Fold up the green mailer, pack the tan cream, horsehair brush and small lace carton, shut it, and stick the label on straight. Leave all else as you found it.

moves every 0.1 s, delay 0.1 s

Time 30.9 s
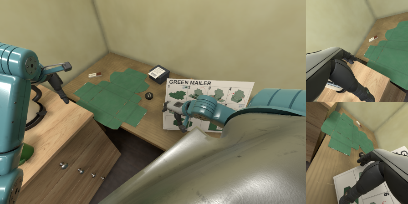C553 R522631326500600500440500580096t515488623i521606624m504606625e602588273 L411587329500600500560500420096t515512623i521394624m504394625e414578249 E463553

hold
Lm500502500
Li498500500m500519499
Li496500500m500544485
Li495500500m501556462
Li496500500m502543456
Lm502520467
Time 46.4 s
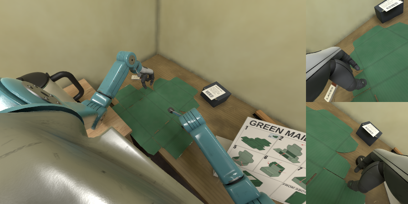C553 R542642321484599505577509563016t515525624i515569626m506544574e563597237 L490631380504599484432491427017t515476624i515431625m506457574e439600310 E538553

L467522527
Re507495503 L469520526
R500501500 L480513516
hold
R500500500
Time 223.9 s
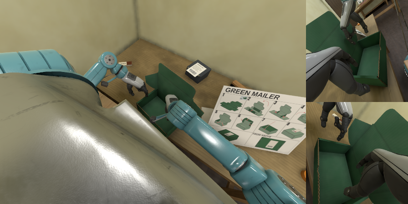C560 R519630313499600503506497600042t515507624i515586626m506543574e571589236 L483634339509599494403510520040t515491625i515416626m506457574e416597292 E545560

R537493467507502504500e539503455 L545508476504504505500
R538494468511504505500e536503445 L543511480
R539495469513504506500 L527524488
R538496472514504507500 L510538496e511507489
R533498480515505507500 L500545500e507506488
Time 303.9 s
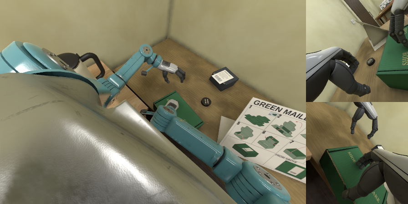C560 R519641316504600508551491585077t516500624i521594625m504592625e559590241 L529633363540591490412541523065t515493625i521414625m504413625e451598318 E545560

R502510486513490492500e508518472
R504510490511492493500e506515475
R507506499506496497500e502510483
R510502508e498506490
R512500512e496505493
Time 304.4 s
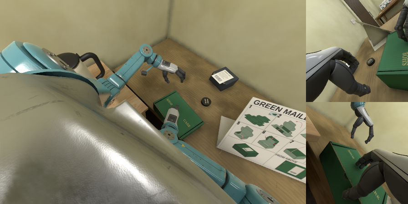C560 R522644312512595528537469588078t516500624i521593626m504593625e563598229 L529633363540591490412541523065t515493625i521414625m504413625e451598318 E545560

R513500512e498503496
R513500512t499502500e501500500
R513500512
R513500512t499503500
R511500511
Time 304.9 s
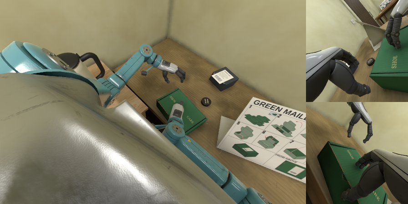C560 R528644318512595528537470588080t516498624i521593626m504593625e562599228 L529633363540591490412541523065t515493625i521414625m504413625e451598318 E545560

Rt499503501
hold
Rt499503501
hold
R500494499t500499500i500497500m500495500 L502498503501497499500t500497500i500504500m500504500
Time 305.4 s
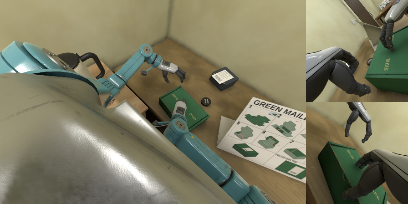C560 R531644320512595528537470588078t515501625i521593626m504593625e563598229 L529633363540591490412541523065t515493625i521414625m504413625e451598318 E545560

R499479496i500491500m500490501 L507493511503490497500t500491500i500510500m500510500
R504468491500499499500i500489499m500488500e516495498 L511489518505485496500t500489500i500512500m500512500
R517470482497496499500t500498500i500489500m500488500 L513488521506482495500t500490500i500511500m500512500
R529477476495495499500i500489500m500488500 L514488521507482494500t500491500i500505500m500505500
R537481472494494498500i500488500m500488500 L513489519507482494500t500497500i500503500m500504500
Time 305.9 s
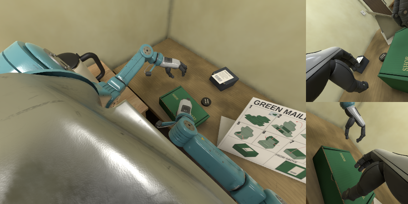C560 R535633315512596526534471590066t515499625i521581625m504580625e570596227 L535628371546589506411545506041t516482625i521427626m504426625e452600315 E545560

R538483470494494498500t500501500i500499500m500501500e542486475 L512491517507482495500t500497500
R539484468494494498500t501511500i500497499m500500499e542482473 L512494516506481495500t500498499i500504499
R538487467494494499500t500502500i500496500m500497500e539481470 L511497514507481494500t500499500i500501500
R538490466493494499500t500505499i500495500m500495500e536480467 L510500512507482494500t500499500
R537491465493494498500t500507499i500496500m500495500e533477464 L510501510507482495500e511507481
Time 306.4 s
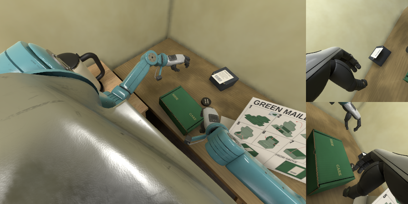C560 R555624298512598518523480595053t515504625i521572625m504573625e591589213 L541625381548582532418555483034t516478624i521430625m504429625e457604307 E545560

R536493463493494498500t500510499i500498500e530475462 L510502509506482495500e508505484
R535495462493494498500t500512500e527473459 L510503509506482495500e510505485
R536496462493494498500t500514500e523471457 L510504509507481495500e518504482
R536496462493494499500t500505500i500498500m500498500e519469456 L510502509507481494500e529503478
R535496462493493499500t501512498i500492498m500495499e515467456 L510502509507482494500e536500477
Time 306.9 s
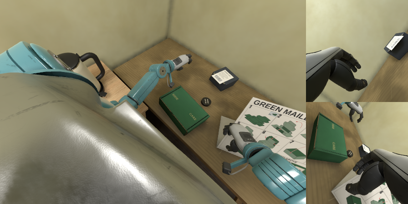C560 R574621278515599507511491599035t515519624i521569625m504570625e606575192 L546626387541572556433565465034t516478625i521429626m504429625e463607298 E545560

R530497467494494499500t500502500i500501500m500500501 L508503508505485496500e533498482
R516498482497497499500t500503500i500499500m501500500 L505502504503491498500
R505499495t500509498i500497499m500499499
Rt499501501i500502501m500502500
hold
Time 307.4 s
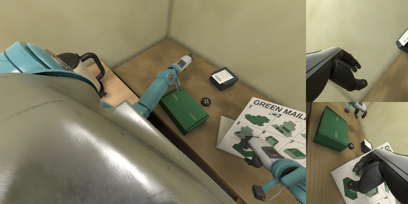C560 R584620267516599502505497600023t516527623i521564624m504567624e610564177 L548626390534566567443571458034t516478625i521429626m504429625e476607290 E545560

Ri500505501 B502498497
B509489485
B518477469
B526468456
B529465451
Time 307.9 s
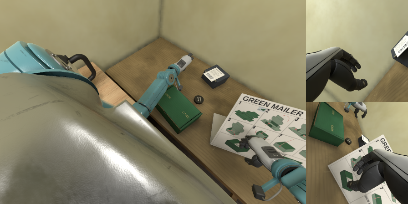C560 R585620267516599502505497600030t515524625i521569625m504570625e610564179 L548626390534566567443571458034t516478625i521429626m504429625e473607290 E545560

B526469457
B517479472
B506492489
hold
hold
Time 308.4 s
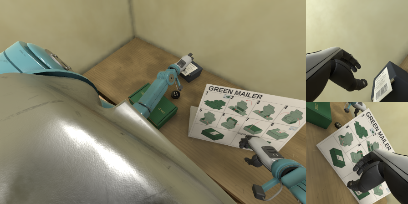C560 R584620267515599502505497600030t515524625i521569625m504570625e610564178 L548626390533567567443571458034t516478625i521429626m504429625e475607290 E545560

hold
hold
hold
hold
hold
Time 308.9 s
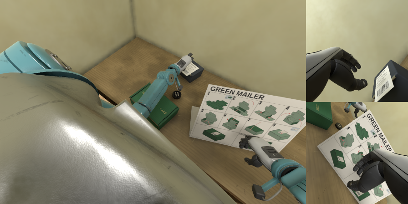C560 R584620267516599502505497600030t515524625i521569625m504570625e610564178 L548626390534566567443571458034t516478625i521429626m504429625e476607290 E545560

hold
L500510501
L499520501
L499525501
L499525502500499500500
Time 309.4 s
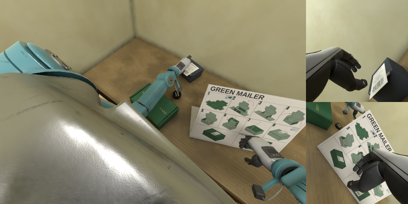C560 R584620267516599502505497600030t515524625i521569625m504570625e611564177 L548631390533566567443571458034t516478625i521429626m504429625e474607292 E545560

L499525502
L501523502
L506516506
L511508509
L509502507
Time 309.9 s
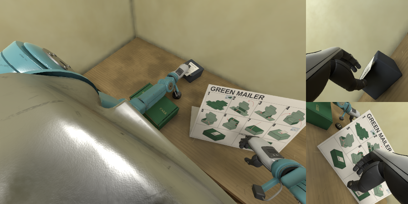C560 R584620267516599502505497600030t515524625i521569625m504570625e611564177 L549642392533566567443571458034t516478625i521429626m504429625e472606299 E545560

hold
hold
L500499500
Lt499497500i500503500m500503500
Lt499494500i500505500m500505500
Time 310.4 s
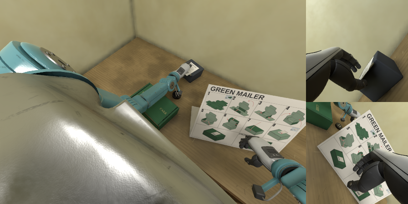C560 R584620267516599502505497600030t515524625i521569625m504570625e610564178 L551642393533566567443571458034t516478625i521429626m504429625e474604302 E545560

L500499499i500506500m500505500
L499499499t500495500i500506500m500505500
Lt500495500i500506500m500505500
L499500499t500495500i500506500m500505500
L498499499t500495500i500506500m500505500
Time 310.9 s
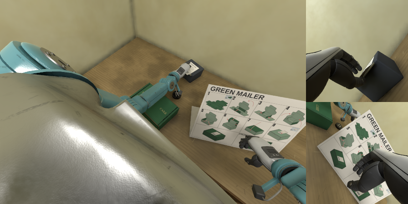C560 R584620267516599502505497600030t515524625i521569625m504570625e610564178 L551642393533566567443571458018t515470625i521437626m504437625e474604302 E545560

Lt500495500i500506500m500505500
L499499499t500495500i500506500m500505500
L499500499t500495500i500506500m500505500
L499500499t500495500i500506500m500505500
L498499499t500495500m500505500
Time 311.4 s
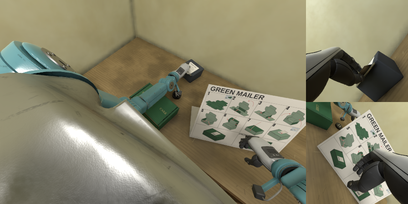C560 R584620267516599502505497600030t515524625i521569625m504570625e610564178 L550642392533567567443571458003t515463625i521446626m504444625e473605301 E545560

Lm500503500
Lt500494498i500506498m500501499
Lt501490496i499509496m500501498
Lt501487494i499511495m500502497
Lm500502498
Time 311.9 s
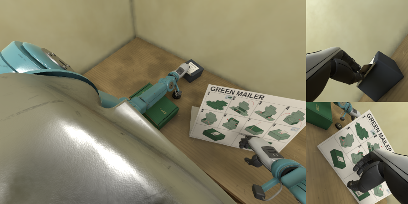C560 R584620267516599502505497600030t515524625i521569625m504570625e610564177 L550641392533566567443571458000t516460624i521447626m504447625e473605300 E545560

Lt501488495i499513495m500504499
Lt501488496
hold
hold
hold
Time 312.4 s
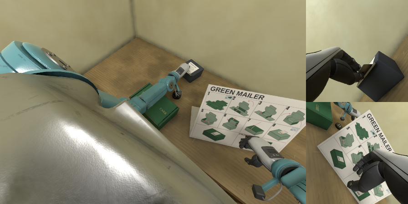C560 R584620267516599502505497600030t515524625i521569625m504570625e610564177 L550641392533566567443571458000t516459624i522448626m504448625e473605300 E545560

hold
Le496500501
hold
L499500499e493500505
Le491499506
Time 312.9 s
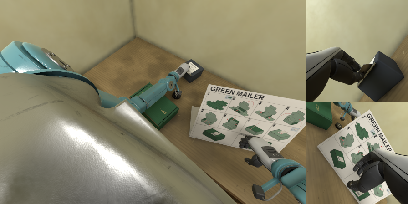C560 R584620267516599502505497600030t515524625i521569625m504570625e610564177 L550641392533566567444571458000t516459624i522448626m504448625e472605301 E545560

Le491499507
Le491498509
Le489498511
Le488496513
L499499499e489496513
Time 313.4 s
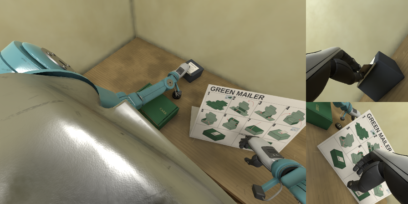C560 R584620267516599502505497600030t515524625i521569625m504570625e610564177 L550641392533566567444571458000t516459624i522448626m504448625e468604305 E545560

L499492499e493499503
L500483499e498504492
L500478499e498505491
L501476501
L501477501
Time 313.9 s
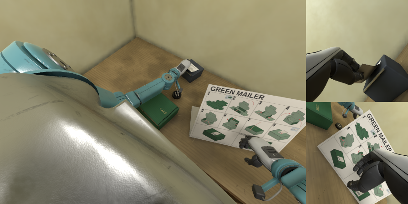C560 R584620267516599502505497600030t515524625i521569625m504570625e610564178 L550634392533566567444571458000t515459624i522449626m504447625e465604306 E545560

L501476501
L500471501
L500467500
L498468496
L493473490501500499500e483496505
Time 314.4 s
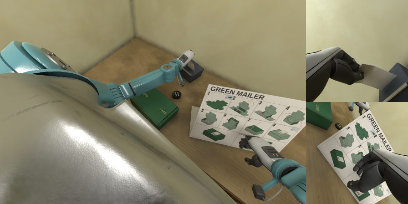C560 R584620267516599502505497600030t515524625i521569625m504570625e610564177 L550619392533566567443571458000t515459624i522449626m504447625e457601314 E545560

L485482480502499498500e479505489
L477489471503498496500e475511476
L473495466504498495500e472512468
L471497464504498495500e472511463
L471498463504498496500e473510459
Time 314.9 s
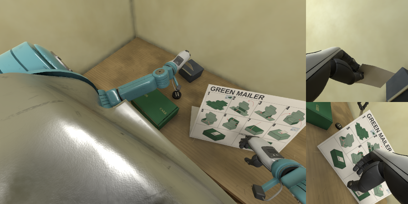C560 R584620267516599502505497600030t515524625i521569625m504570625e610564178 L540612379535561571448576460000t515459624i522449626m504447625e445603308 E545560

L471498463504498496500e474507456
L471498463504498495500e476504454
L473498465503498496500e478501456
L483499478502499498500
L494500493
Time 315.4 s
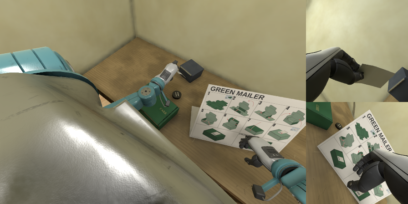C560 R584620267516599502505497600030t515524625i521569625m504570625e611564178 L525610361537555575455581463000t515459624i522449626m504447625e431606286 E545560

hold
hold
hold
L502500500t502489496m500505498 B499500501
L503500500 B499500502
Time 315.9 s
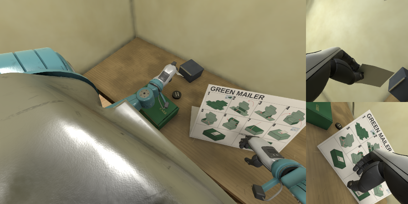C560 R584620267516599502505497600030t515524625i521569625m504570625e610564178 L525610360537554576455582464000t515459624i522449626m504447625e430605283 E545560

L505500500500501500500 B499500504
L506500500 B498500506
L508500501500502500500 B498499507
L510500501 B497499508
L512500500500502500500 B497499510
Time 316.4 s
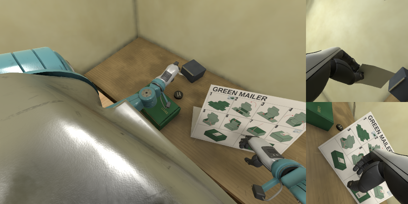C560 R584620267516599502505497600030t515524625i521569625m504570625e610564177 L528610360539554575455582465000t515459624i522449626m504448625e432606285 E545560

L513500500500503500500 B496499512
L514500501500503500500 B495499513
L516500501500503500500 B495499514
L518500500500503499500 B495498516
L519500500500504500500 B495498517
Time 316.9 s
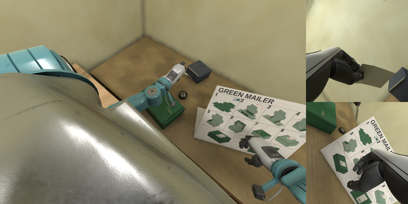C560 R584620267516599502505497600030t515524625i521569625m504570625e610564177 L536610360542554573453582467000t515459624i522449626m504448625e437607289 E545560

L520500499500504500500 B494498518
L521500499500504500500 B493498519
L522500499500504500500 B493498520
L524500498500505500500 B493498521
L525500498500505500500 B493498522
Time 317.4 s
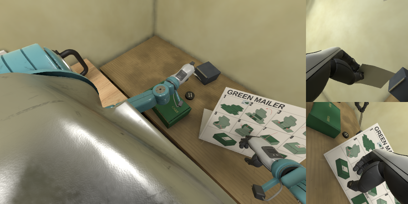C560 R584620267516599502505497600030t515524625i521569625m504570625e610564177 L547610360547554570451582470000t515459624i522449626m504448625e444608294 E545560

L525500498500505500500 B493498523
L525500497500505500500e519500505 B492498523
L526500496500505500500 B492498523
L527499495500505500500 B492498524
L527500496500505500500m501505497 B492498524
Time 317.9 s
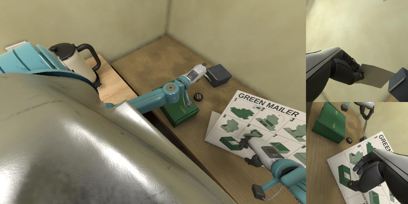C560 R584620267516599502505497600030t515524625i521569625m504570625e610564177 L561610358553553566449582475000t515459624i522449626m504448625e454608297 E545560

L527501495499506500500 B492497525
L526500494499505500500 B492497525
L527500494500505500500 B492498524
L527500494500505500500 B492498524
L526500493500505500500 B492498524
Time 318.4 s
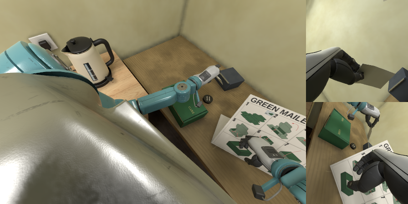C560 R584620267516599502505497600030t515524625i521569625m504570625e610565177 L575610355559554560446582480000t516459624i522449626m505448625e464607301 E545560

L525499492500505500500e521498499 B492498524
L525500492500505500500 B492498523
L524500492500505500500 B492497523
L523500492500505500500 B492497522
L522500492500505500500 B493498521
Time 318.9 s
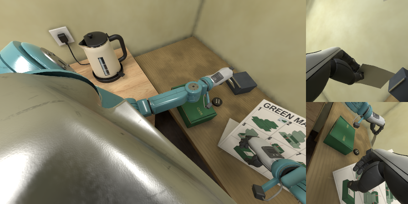C560 R584620267516599502505497600030t515524625i521569625m504570625e610564177 L589610351564554555445582485000t516459624i522449626m505448625e475605300 E545560

L521500492500504500500 B494499520
L520500493500504500500 B494498519
L519500493500504500500 B494498518
L518500492500504500500 B494498517
L517500492500503500500 B494499516
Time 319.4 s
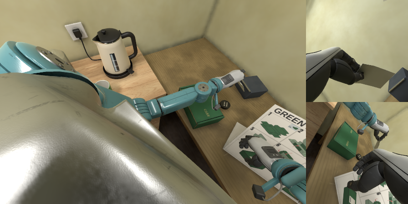C560 R584620267516599502505497600030t515524625i521569625m504570625e610564177 L600610347568554550444582489000t516459624i522449626m505448625e484602299 E545560

L515501493500503500500 B495499515
L513500493500503500500 B496499514
L512501494500503500500 B496499512
L511500495 B496499511
L508500496500502500500 B497499509
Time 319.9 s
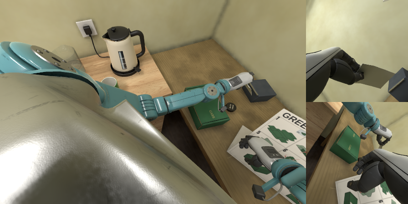C560 R584620267516599502505497600030t515524625i521569625m504570625e610564177 L607610343571554546443582492000t516459624i522449626m505448625e490599300 E545560

L507500496 B498499508
L506500498500501500500 B498499506
L505500498500501500500 B498500504
L503500498500501500500 B499500502
hold
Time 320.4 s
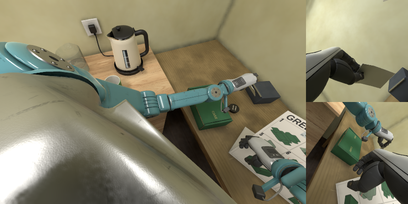C560 R584620267516599502505497600030t515524625i521569625m504570625e610564178 L610610341572554544443582493000t516459624i522449626m505448625e492597303 E545560

Lt503488496
hold
hold
L483503493500499498500
L466507487501499496500
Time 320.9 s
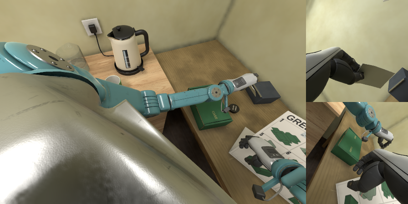C560 R584620267516599502505497600030t515524625i521569625m504570625e610564178 L610610341572553544443582493000t516460624i522449626m505448625e492596303 E545560

L457509484501498494500
L458508483501498494500
L459509483500498494500
L460509484501498494500
L462510485501499495500
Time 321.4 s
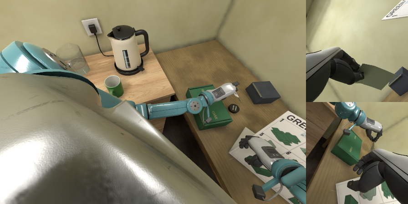C560 R584620267516599502505497600030t515524625i521569625m504570625e610564177 L588614333575546547452587492000t516460624i522449626m505448625e471606299 E545560

L464512487501499495500e467501505
L469515491500499496500e473499507
L474516494500499497500
L485510497
hold
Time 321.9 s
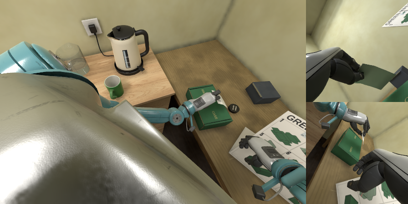C560 R584620267516599502505497600030t515524625i521569625m504570625e610564177 L572621327577540549458591492000t516460624i522449626m505448625e455607300 E545560

L500501500
hold
R500500504 L500501500
R500502521500499499500 L499506500
R501504539500497497500 L498512500
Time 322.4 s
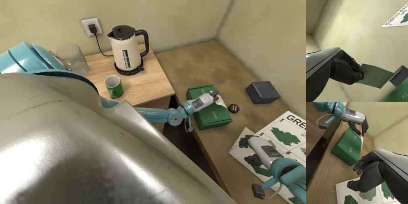C560 R584620268516599502505497600030t515524625i521569625m504570625e611565178 L572622327577540549458591492000t516460624i522449626m505448625e454607301 E545560

R502505550500496496500 L497515501
R502505551500497496500 L496515501
R501505550500497496500 L495515499
R501505550501496496500 L494514499
R501504551501496496500e490500545 L493514499
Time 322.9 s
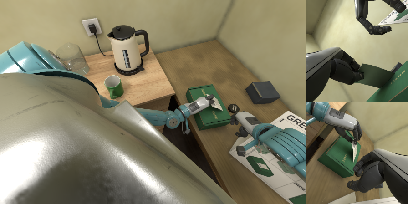C560 R585623294522597503498498600030t515524625i521569625m504570625e609570201 L570629327577540549458591492000t516460624i522449626m505448625e455607301 E545560

R501504550501497496500e488498544 L493514499
R502504550501497496500 L494514499
R501505550501496497500 L495513499
R501505550500496497500 L497508499
R502505547500497497500
